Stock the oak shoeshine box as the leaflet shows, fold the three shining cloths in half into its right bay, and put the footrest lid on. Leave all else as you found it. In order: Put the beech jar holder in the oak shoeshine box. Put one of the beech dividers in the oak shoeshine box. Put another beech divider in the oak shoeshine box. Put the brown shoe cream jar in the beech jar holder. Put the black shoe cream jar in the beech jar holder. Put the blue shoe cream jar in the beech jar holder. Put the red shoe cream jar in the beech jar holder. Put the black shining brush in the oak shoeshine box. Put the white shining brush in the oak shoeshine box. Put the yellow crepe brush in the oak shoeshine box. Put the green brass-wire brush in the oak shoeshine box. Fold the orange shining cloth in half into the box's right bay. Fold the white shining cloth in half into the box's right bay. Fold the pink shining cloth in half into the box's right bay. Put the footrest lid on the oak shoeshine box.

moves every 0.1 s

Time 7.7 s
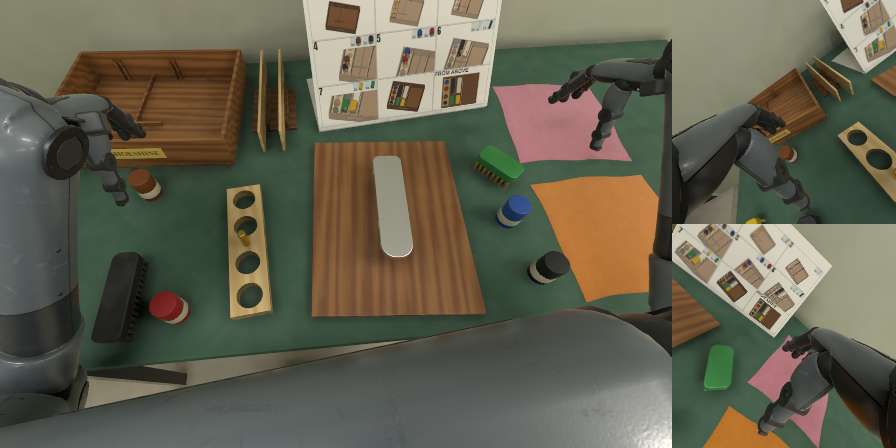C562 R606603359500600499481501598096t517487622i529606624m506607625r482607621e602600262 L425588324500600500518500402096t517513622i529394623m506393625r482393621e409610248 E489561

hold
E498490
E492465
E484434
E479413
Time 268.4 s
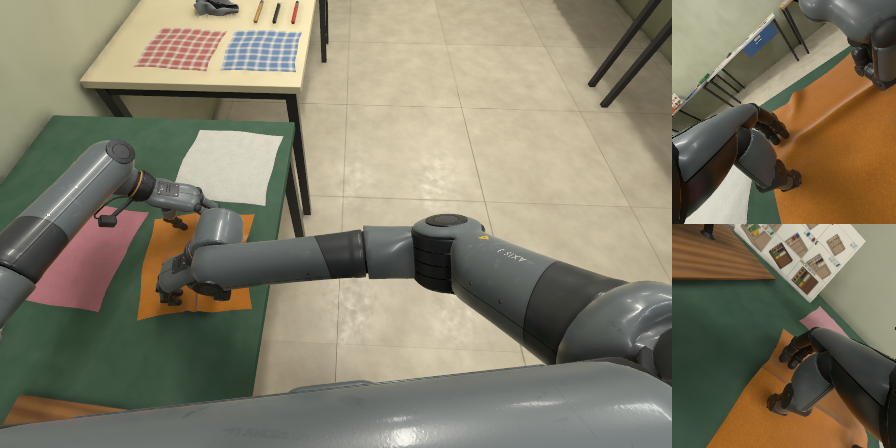C558 R424660305497600500401497483052t516513624i527581624m506581624r487540567e536597299 L418661350503600501401503484052t517487624i527419625m506419625r487460567e390590265 E494558

Rt501506500i500497500 L500504500t500495500m500502500
Rt500502500i500498500 Lt500498500m500502500
Rt501507499i500497500m500497499 Lt500494500i500503500m500502500
Rt501513499i500494500m500494499r500500497 Lt500498500m500502500
Rt501502500i500499500m500499500r500499500 Lt500495500
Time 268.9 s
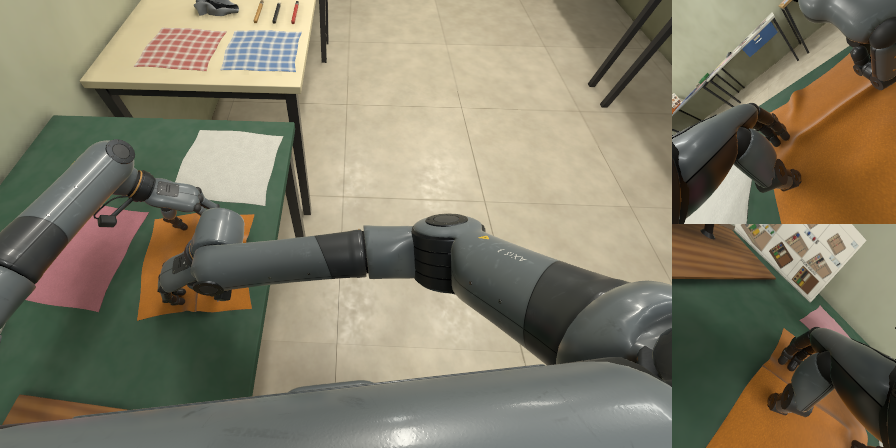C558 R424660305498600500401498483044t516515623i526576624m506576624r487540565e536597299 L417661350502600501401502484047t517487624i526423625m506422625r487460567e390590265 E494558

R499504501t501511499i500496500m500496500r500500499 L501505500t501486499i500506499m500506499r500500498
Rt501502500i500502500m500501501r500500502 Lt500498500i500501500m500501500r500500501
Rt501501500i500499500m500499500 Lt500491499i500504499m500504499r500500499
Rt501507500i500498500m500499500r500500501 Lt501485498i499507499m500506499r500500497
Rt500503500i500499500m500499500 Lt501482497i499509499m500508498r500500497
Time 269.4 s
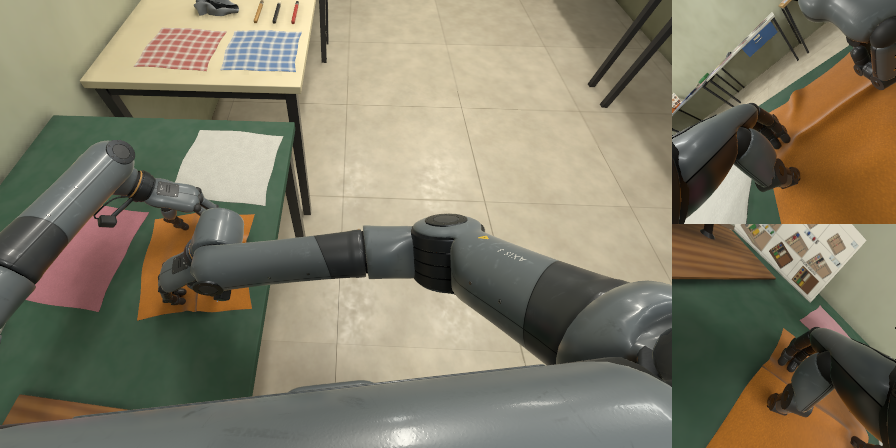C558 R424660305498600500401498483044t516513624i526574624m506575624r487540567e536596299 L417662350502600501401502484035t517482623i526430624m506429623r487460564e390590265 E494558

Rt501507500i500499500m500498500 Lm500506499r500500497
Rt501517498i500495499m500494499r500500497 L502504500t500503500i501493501m500495501r500500503
Rt501508500i500498500m500498500r500500499 Lt500509502m500493502
Rt501516498i500494499m500495499r500500498 Lt500512502
Rt500504500i500504501m500504501r500500502 Lt499511502
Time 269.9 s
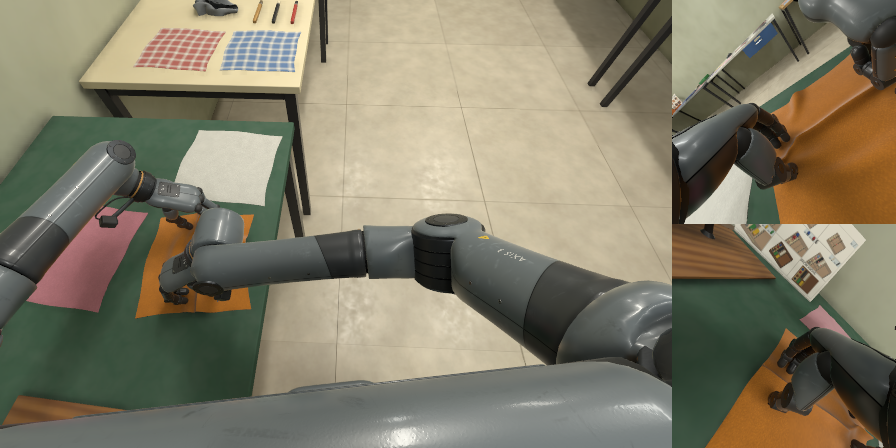C558 R424660305498600500401498483036t517517624i526570624m506570624r487540565e535596299 L418662350503600501401503484035t517477623i526426625m506426625r487460566e390590265 E494558

Rt500503500i500502501m500501501 Lt499508501i500501500m500501500
Rt501508499i500499500m500498500r500500501 Lt499508501i500502500m500502500
R498505500t501515498i499493499m500493499r500500497 L496505499
Rt501517497m500493498
Rt502519497i500494499m500494498r500500497 Lt499503501i500502500m500502500
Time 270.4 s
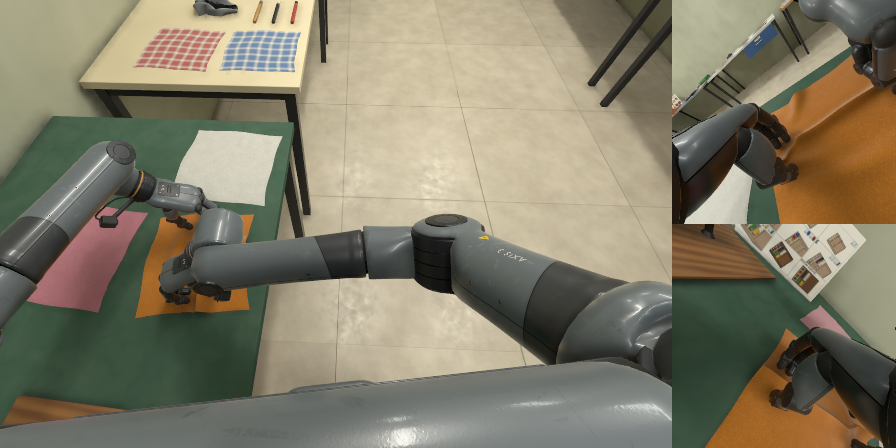C558 R424660305498600500401498483028t516521623i525566624m506565623r487540564e535597299 L418662350503600501401503484033t517477623i526427625m506427625r487460566e390590265 E494558

Rt502519496i500494499m500495498r500500497 Lt500498500
Rt502512498i500497500m500497500r500500497 Lt500489498i500506499m500506498r500500498
R498504501t501504500m500499501r500500497 L498505500t501482496i499509498m500509497r500500497
R500503501t500499501r500500497 Lt500504501i500499500m500499500r500500501
Rt500499501 Lt500505502i500498501m500498502
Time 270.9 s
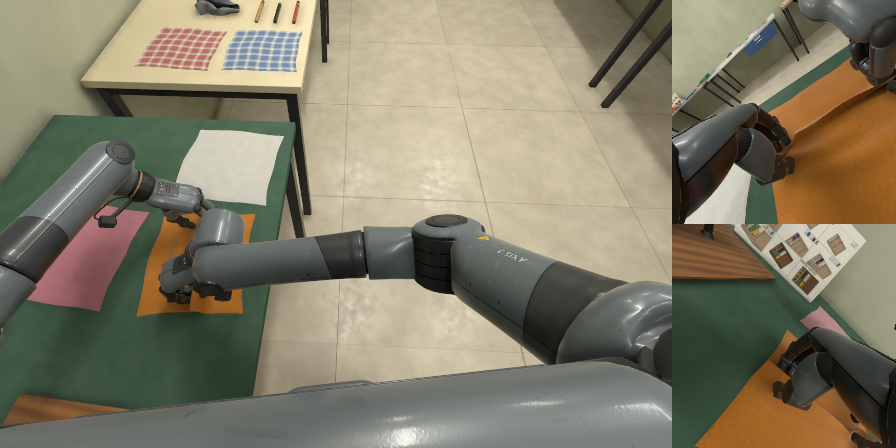C558 R424660305497600500401497483014t517532622i525562623m506562623r487540559e536597299 L418662350503600501401503484019t517469622i525433624m506433623r487460566e390590265 E494558

Rt500498501i500502501m500502501r500500501 L502503500t500502501i500499501m500499501r500500501
R501504502t500495501i500505501m500504501r500500505 L501504500t500495499i500504499m500504499r500500497
Rt499493502i501506501m500506501r500500507 Lt500493499i500505499m500505499
Rt499492502 L500504500t500496500i500503500m500503500r500500497
Rt499491502i500505501r500500503 Lt499507501i500497501m500497501r500500503
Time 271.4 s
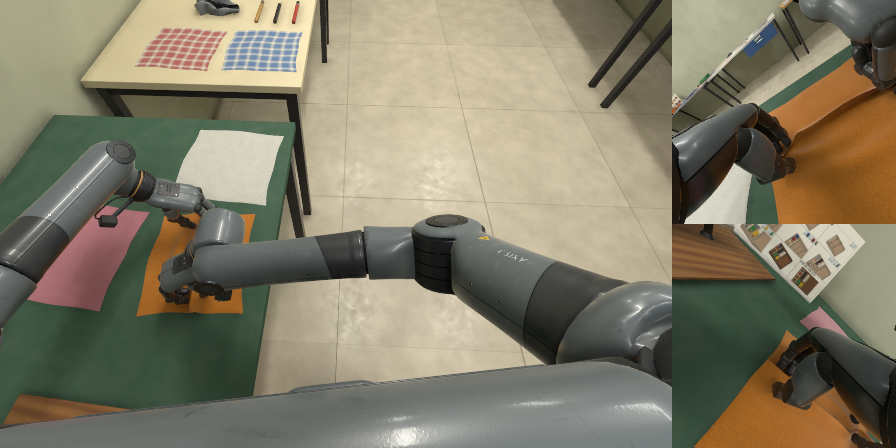C558 R424660305496600500402496483020t517531622i525567624m506568624r487540566e536597299 L418662350503600501401503484016t517468623i525435624m506436623r487460563e391590265 E494558

R502504502t499491502i500504501 Lt499509501
Rt499490502r500500501 Lt499510501m500496501
Rt499489502i500503500 Lt499509501
Rt499488502 L498504499
Rt499488502 Lt499508501
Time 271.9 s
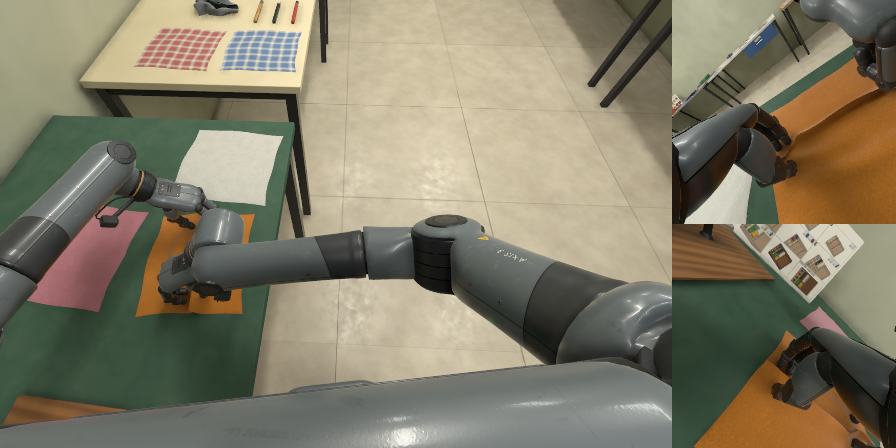C558 R423660304496600500402496483024t517529623i526571625m506568624r487540567e536597299 L418662350503600501401503484024t517472622i525432624m506432624r487460567e391590265 E494558

R502505502t499487502i500499500 Lt499509502
R502505502500500498500t498487502i500498500 L498504499499500501500
R502505502501500497500t498486502 L498504499499500502500t498510502
R502505502501500496500 L498505500499500503500
R502505502500500496500t499494501i500497500m500498500 L498505500499500503500t499504501i500502500m500502500
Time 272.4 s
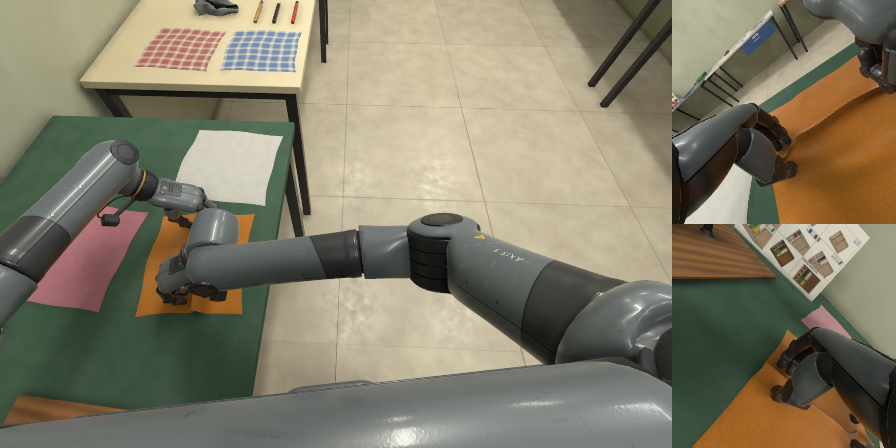C558 R423660304500600501401500483028t517524624i526569625m506568624r487540567e534596299 L418662350500600500401500484026t517475624i525432624m506432624r487460567e390590265 E494558

Rt500505499r500500499 Lt500495499i500503499m500504499r500500499
Rt501514496i499493498m500495498r500500497 Lt501484496i499507498m500507497r500500497
Rt502519495i499491498m500493498 Lt502479494i499510498m500510497
Rt501512497i499492498m500495499r500500497 Lt502485496i499509498m500506498r500500497
Rt500503500m500499500r500500497 Lt501495499m500503500r500500497
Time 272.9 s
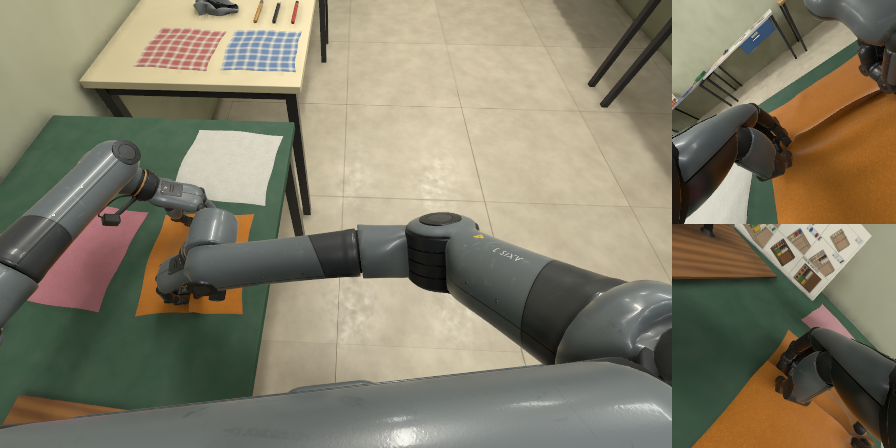C559 R423660304500600500401500483006t518540620i525566624m506561623r487540563e534596299 L418662350500600500401500484002t518457619i525436624m506441622r487460563e390590265 E494558

Rt500505498i499492498m500497499r500500497 Lt500498500i499508498m500502500r500500497
Rt500504499r500500497 Lt500500501i499506499r500500497
Rt501510496i499490497m500494498r500500497 Lt500495498i499508498m500504499r500500497
Ri499492498 Lt500496499
Rt501506498m500496499r500501498 L498504499500500501500t500499500i500506499m500502500r500499498
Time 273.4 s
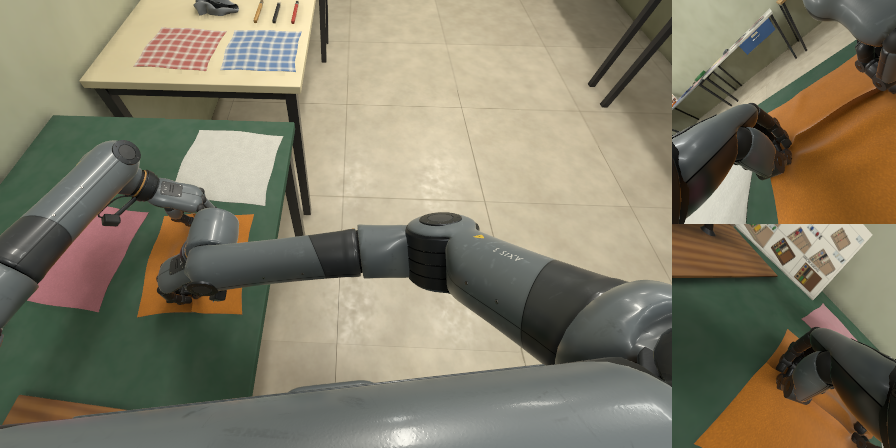C559 R423660304501600500401501483000t518544619i525560623m506558622r487540559e534596299 L418662350500600500401500484000t518456620i525440623m506443622r487460559e390590265 E494558

Rt501504499i500495499m500498500 Lt500502501i500503500m500500501r500499498
Rt500502500i500496500r500501498 Lt499504502m500499501
Rt500499501i500498500m500500501r500501499 Lt499505502i500501500m500499501r500499499
Rt500497502i500499500m500501501r500501499 L497504499t499506502i500501501m500498501r500499500
Rt500497502i500499500r500501500 Lm500499501r500499502
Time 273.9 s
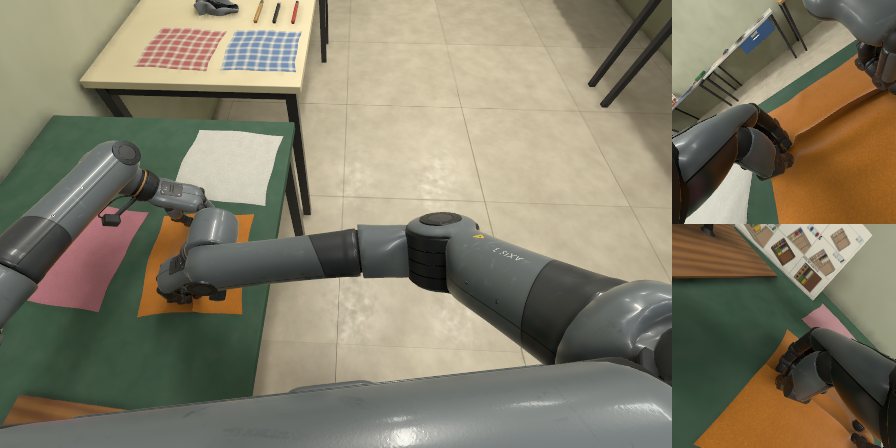C559 R423660304501600500401501483001t518542621i525559623m506559623r487542557e534596299 L418662350500600500401500484004t517462622i525440624m506442623r487458557e390590265 E494558

Rt500497501 Lr500500502
Rr500500501 Lr500501503
Rm500499500
Rt500498501m500500501r500500502 Lr500501502
Rr500499502 Lr500500502
Rt500503500i500498500m500499500 Lt500497499i500503499m500502499r500500501
Rt500508497i500496499m500497498 Lt501495499i500504499m500503499r500499499
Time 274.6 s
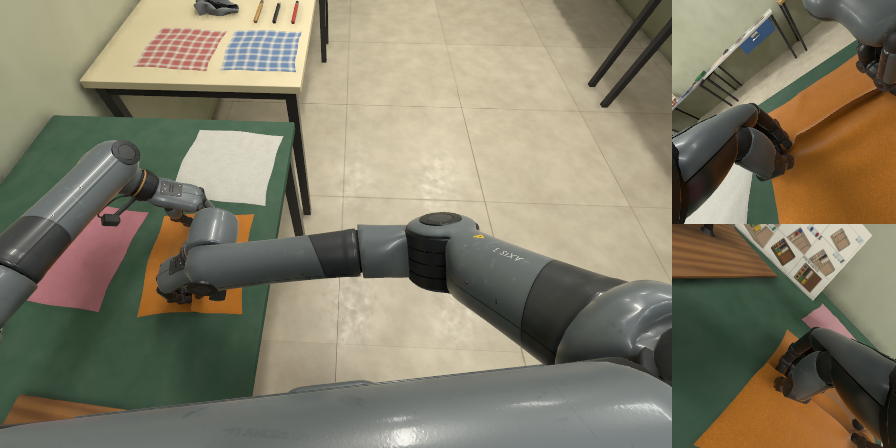C558 R423660304500600500401501483002t518540622i525559624m506558624r487541559e534596299 L418662350500600500401500484004t517462622i525440624m506442623r487459562e390590265 E494558

Rt501515494i499492498m500493497r500501499 Lt501488496i499507497m500506497
Rt502516493i499490497m500492496r500501498 Lt502482493i499511496m500509496r500499497
Lt502484493i499512496
Rt502516493i499490496r500501498 Lt502485493r500499497
Rt502517493i499489496m500492497 Lt502484493m500508497
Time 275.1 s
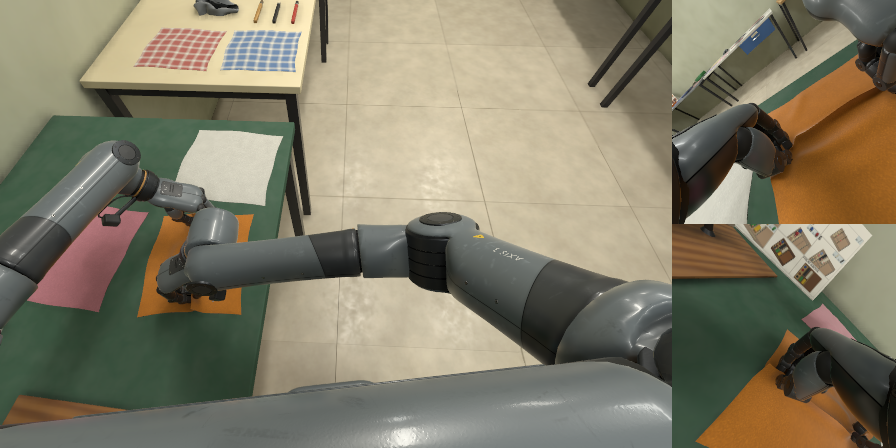C558 R423660304501600500401501483000t517543621i524558624m506556623r486543557e534596299 L418662350500600500401500484000t518456621i525442624m506445622r486457558e390590265 E494558

Rt503518492 Li499512496
Rm500492496 Lr500500499
Ri499488496m500491496 Lt502483493i499513496m500509496
hold
Rt503518492 Li499513495
Rt503519492 Lt502482492m500510496
Li499514495
Ri499487495 Lm500510495
R501503502m500491495 L497503499
R501501502t503519491 L497502499t502481492m500510495
R501499502 L497499500
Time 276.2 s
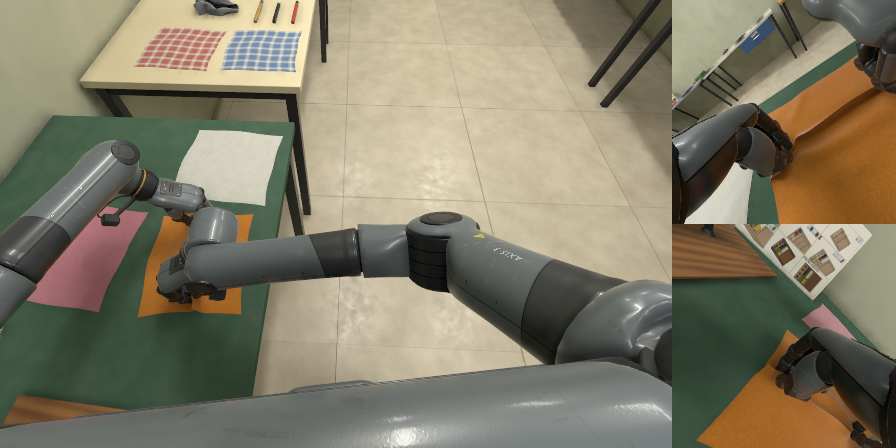C559 R424660304501600500401501483000t517543622i524557624m506555623r486543557e534596299 L418661350500600500401500484000t518457622i524443625m506446624r486457557e390590264 E494558

R500496501 L498496500t502481491
R500492500 L499492500t502480491m500511495
R500489500 L500489499i499514495
R500487500 L500487499
R500485500 L501486500m500511494
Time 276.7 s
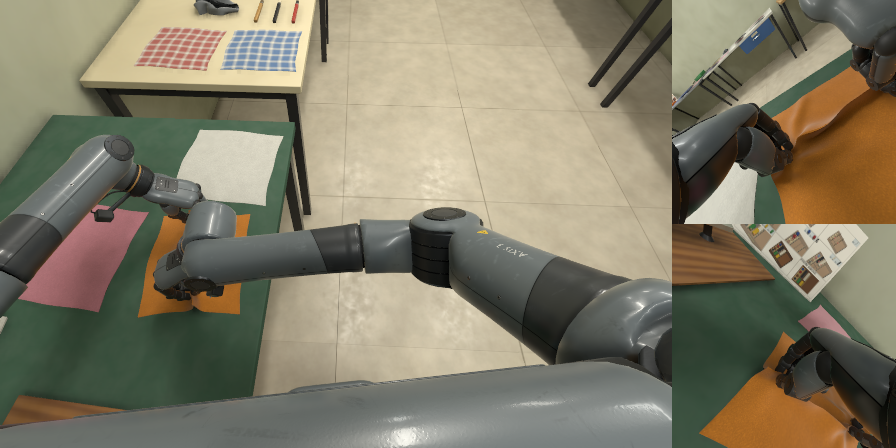C559 R424656305501600500401501483000t517544621i524557624m506555623r486543557e535594300 L418657349499600500401499484000t518457622i524443625m506446624r486457557e389588263 E494558

R500483500 L501484500i499515494
R500482500 L500481500
R500479500 L500479499
R500477499 L501477500
R500477499 L500477500
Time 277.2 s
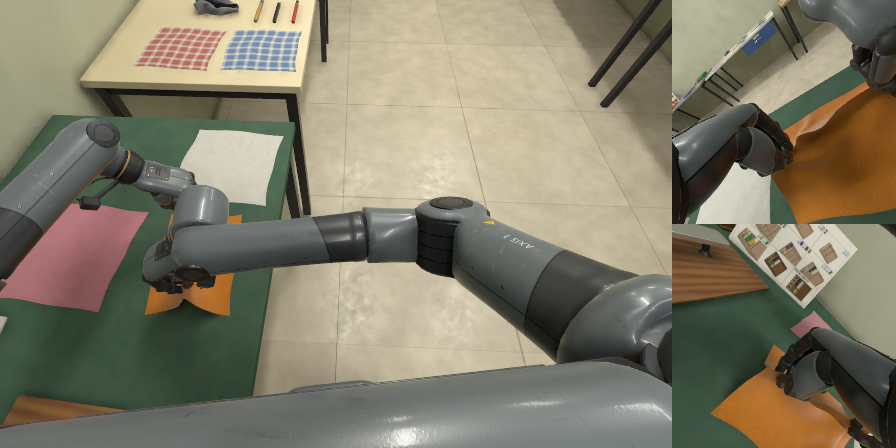C559 R424645305501600500401501483000t517544621i524557624m506555623r486543557e536592303 L418647349499600500401499484000t518457622i524443625m506446624r486457557e386585262 E494558

R499477500 L500477500
R500477500e500490507 L500477500
R500477500e500489508 L500477499
R500477500 L500477499
R500477500 L501477500
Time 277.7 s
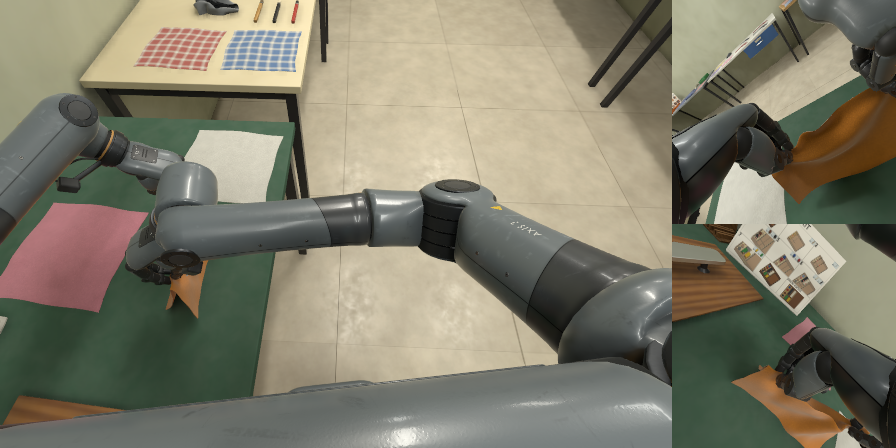C559 R424633304501600500401501483000t517544621i524557624m506555623r486543557e537587306 L418634349499600500401499484000t518457622i524443625m506446624r486457557e383581261 E494558

R500477500 L501478500
R500478500 L500479500
R500482500 L500482500
R499485500 L500485499
R500489500 L500488499
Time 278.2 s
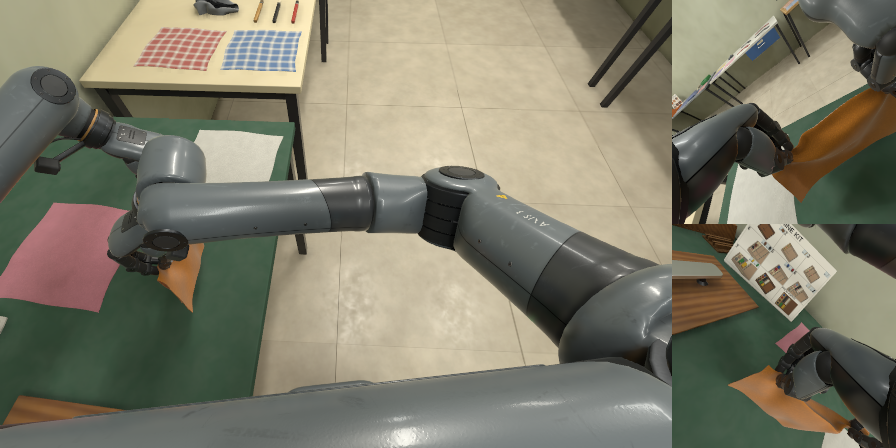C559 R424622305501600500401502483000t517544621i524557624m506555623r486543557e536584309 L418624349499600500401499484000t518457622i524443625m506446624r486457557e381578261 E494558

R500491500 L500491500
hold
hold
R500500500
hold
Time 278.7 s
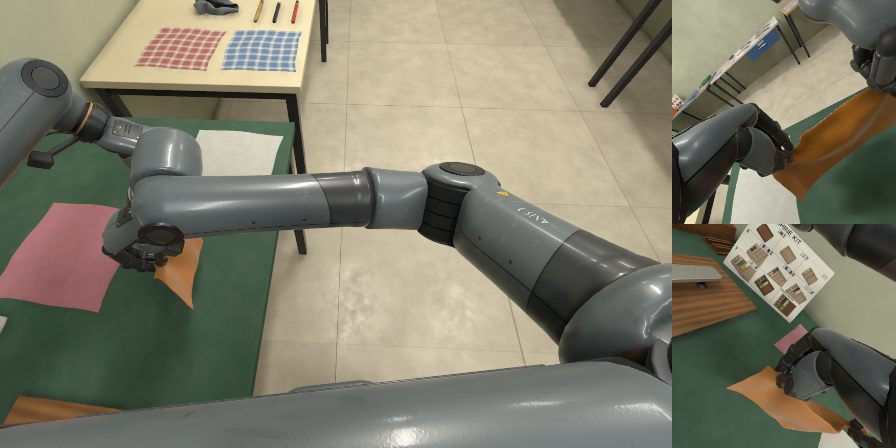C559 R424620305502600500401502483000t517544621i524557624m506555623r486543557e536583309 L418622349499600500401499484000t518457622i524443625m506446624r486457557e381577261 E494558

hold
hold
hold
hold
hold
